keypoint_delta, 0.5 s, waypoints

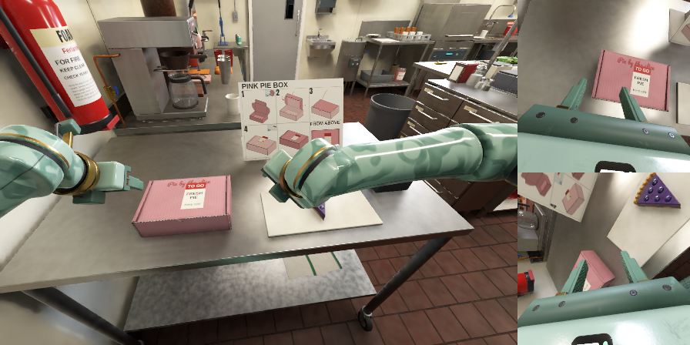R 45 330 353, -17 72 67, 72 56 -41, 60. L -307 322 334, -7 79 61, 99 1 10, 60. Base. Head -5 40. Camera 1408, 0 64 76, 100 0 0

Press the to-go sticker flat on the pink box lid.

done
